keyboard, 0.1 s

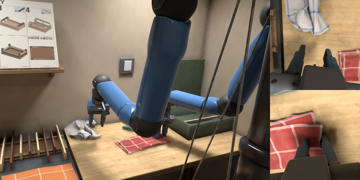R 165 536 1092, -3 100 -2, 86 3 50, 32. L -158 441 995, -14 95 27, 95 6 30, 44. Base. Camera 549, 1 26 97, 100 -5 0

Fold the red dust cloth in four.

R> a1 x6
